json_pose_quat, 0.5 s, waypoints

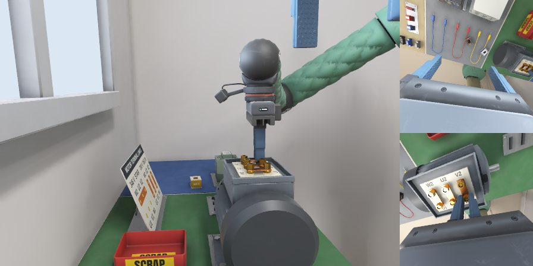R 662 -74 229, 0 0 -100, -16 -99 0, 12. L 734 350 432, 0 0 -100, 0 -100 0, 110. Base. Camera 861 558 389, -10 -98 -16, -99 11 -3
{"right": {"position": [0.662, -0.074, 0.229], "rotation": [0.001, 0.997, -0.080, -0.001], "gripper": 0.012}, "left": {"position": [0.734, 0.350, 0.432], "rotation": [0.001, 1.000, 0.000, -0.001], "gripper": 0.110}, "base": [0.000, 0.000, 0.000]}

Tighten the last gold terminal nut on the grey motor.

{"right": {"position": [0.663, -0.074, 0.230], "rotation": [0.000, 0.918, -0.397, -0.001], "gripper": 0.000}, "left": {"rotation": [0.000, 1.000, 0.000, -0.001]}}
